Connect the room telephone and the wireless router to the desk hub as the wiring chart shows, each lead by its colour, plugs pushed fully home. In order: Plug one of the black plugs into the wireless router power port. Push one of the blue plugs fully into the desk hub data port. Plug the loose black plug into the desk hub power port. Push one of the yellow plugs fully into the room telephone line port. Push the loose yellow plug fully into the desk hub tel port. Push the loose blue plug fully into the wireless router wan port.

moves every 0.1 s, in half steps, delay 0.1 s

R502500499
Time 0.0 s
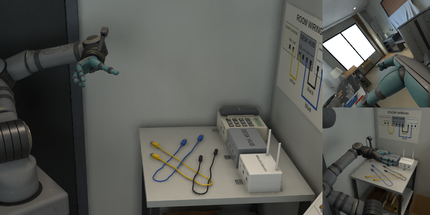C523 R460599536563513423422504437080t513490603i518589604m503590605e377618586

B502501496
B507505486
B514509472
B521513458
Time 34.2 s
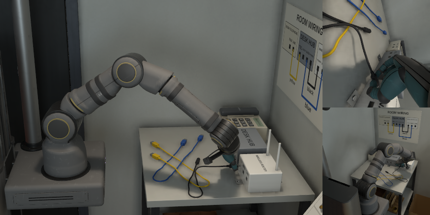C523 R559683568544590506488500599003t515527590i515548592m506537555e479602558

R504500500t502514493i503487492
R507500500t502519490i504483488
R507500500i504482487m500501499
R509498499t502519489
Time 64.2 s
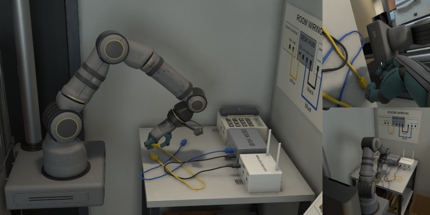C523 R498680591484592535409500459012t515522590i514557592m506536562e465591577

hold
R496512505500498500500
R493528511500494500500
R491544515500490500500
R490550514500490500500e515520524
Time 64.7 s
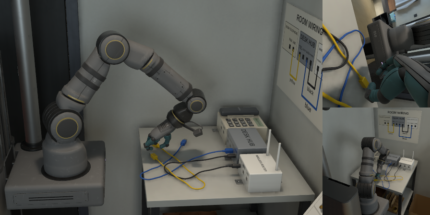C523 R497682592484592535409500458012t515522590i514557592m506536562e465591577

R494544509e512518526
R496534505t500502500i501497500e508516523
R500520500t500504500i501495500e504510517
Rt500504500e500506512
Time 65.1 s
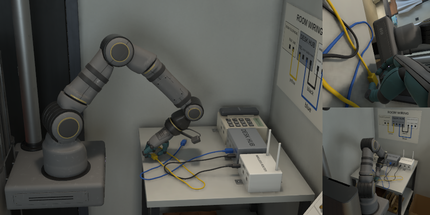C523 R496690594482592534411500454011t515523590i515556592m506536562e468595582

R501502497t500503500i500495500
Rt500502500i500495500
Rt500502500i500495500
Rt500501499i501497499
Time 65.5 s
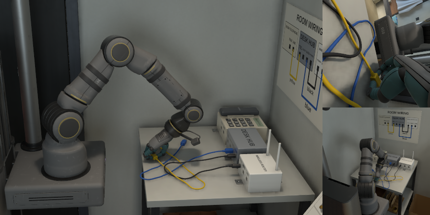C523 R495691594482592534411500454005t515526591i515551592m506536562e468595583

Rt501508495i502492495m500500498
Rt502515491i503486490m500500497
Rt501511494i502489493
Rt500507497i500493496m500500497
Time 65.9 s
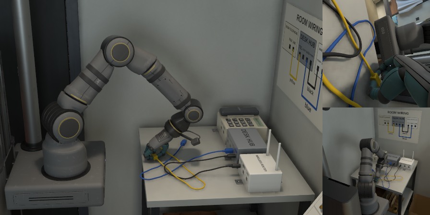C523 R495691594482592534411500454004t515526590i516550591m506537560e468595583

Rt500505498i500494497m500500497
hold
Rm500500497
Rt501508497i502492497
hold
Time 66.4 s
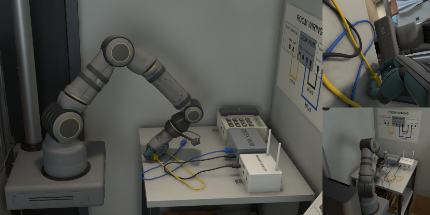C523 R496691594482592534411500454004t515526590i515550591m506537557e468595583

R502496499m500500498
R504482502t501510496i501490495
R509464506500504500500t501509496i501491495m500501498
R516454514500520500500t501508497i501492496
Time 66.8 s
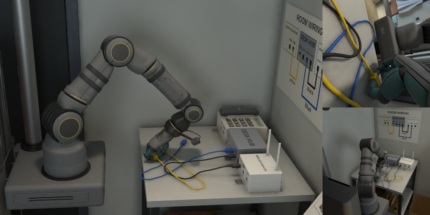C523 R496690594482592534411500454004t515526590i516549592m506537554e468595583

R523454518501540502500
R528464522501556502500
R532470525501560502500
R534478528500560500500
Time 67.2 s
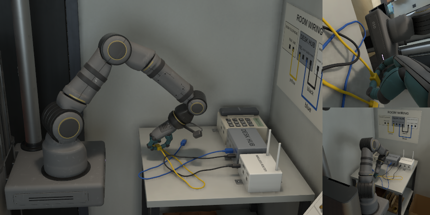C523 R499683597489592537404499472004t515526590i517549592m506538553e466593581

R536482531500560500500
R541486535500562500500
R546490539503562501500
R552492545503560501500
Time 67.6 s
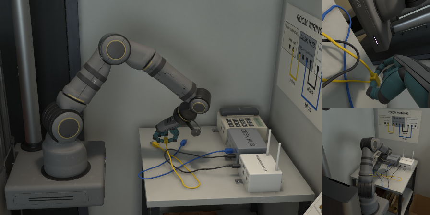C523 R506679603503592538400499509004t515526590i517549592m506538553e466593579

R556496547501560502500t501510496i500490494
R556496547500560500500t502512495i501489493
R553498547500560500500t502514493i501487491
R554498548502560499500t502515492i500485490
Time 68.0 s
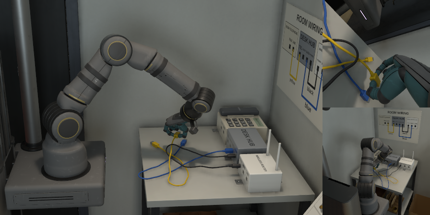C523 R516678611516592535411499545004t515527590i518549592m506538553e467594580

R557500549500560500500t503517490i497484489
R557500549500560500500t503518490i500483488
R553500547500560500500i502483488
R546498542502560499500t503518490
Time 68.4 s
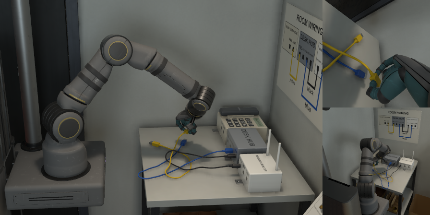C523 R528678621528593525437499577004t515526591i516549592m506538553e467594582

R542498537502562499500
R539500535500560500500
R540502534500558500500
R543506530500548500500
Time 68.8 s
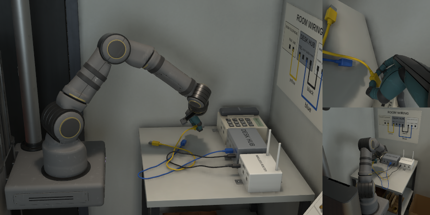C523 R535678626535593515465498594004t516526591i516549592m506538553e465593584

R541510524502536499500
R535512514499520498500
R523508507499510498500t502514492i502487491
R511504502t501510495i501491495m500501499
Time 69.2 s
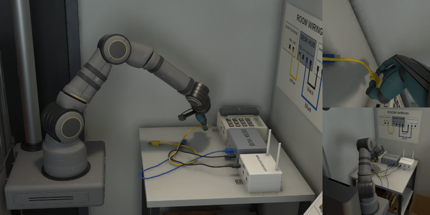C523 R542680631537593506489498599004t516526591i516549592m506538553e465595587

R504500500502500499500t501508496i501492495
R502500499
hold
hold
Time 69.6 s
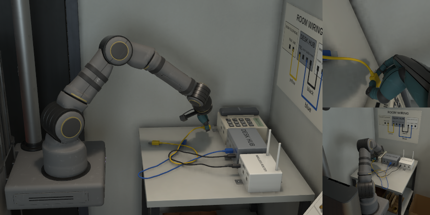C523 R544681631538592505490498600005t516526591i516549592m506539552e466596587

R511504491
R521510482499498503500
R531514473
R531514473500496504500
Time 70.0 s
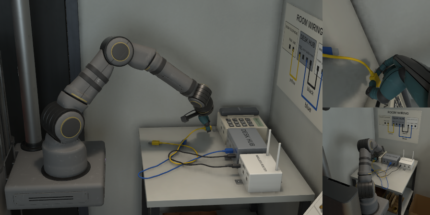C523 R546682630537593505489498599005t516526591i516549592m506539552e469598587

R526510481
R521504492
R516500499
R514498500
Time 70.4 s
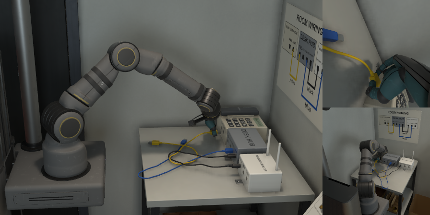C523 R550684627536593506488498599005t516526591i516549592m506539552e472601587

R516498499
R516498499
hold
hold
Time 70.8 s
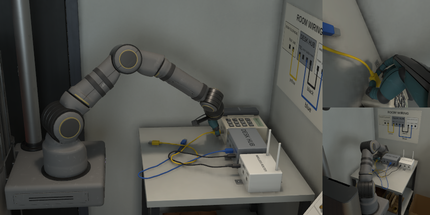C523 R553684627536593506488498599005t516526591i516549592m506539552e474603587

Rt500509496i501491495m500499501
Ri501492496
Ri501491495
R503500498t501512494i502489493
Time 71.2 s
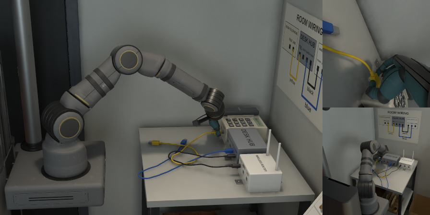C523 R553684627536593506488498599005t516526591i516549592m506538553e474603588

R509500499t501514493i502487492
R512500500t501516492i503486491
R513500501t500514493i501487492
R510500501t500511495i501489494
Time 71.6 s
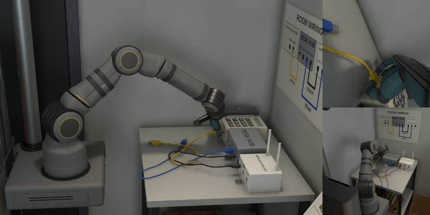C523 R554684627536593506488498599004t517526591i517549592m506538553e474604588

R509498499t500504498i501496498
R509500499t499500500i500501500
R506500501t499499500
R500500500t499498500i500502500
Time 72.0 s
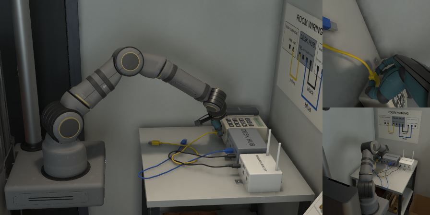C523 R555683627536593506488498599006t517525591i517550592m506538553e475605588

R487498499t500497500i500502500
R478498495i500502500
R470498493
R468498494t498503500i498497500m500499510
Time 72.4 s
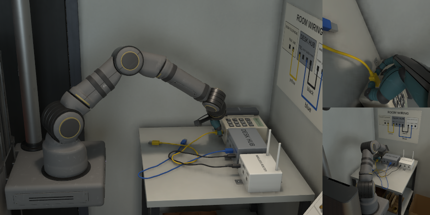C523 R553683627536593506488498599010t517523591i517552592m506538553e473603587

R475498494t498505500i498495500
R486498497t498505500
Rt499504500
Rt500503500
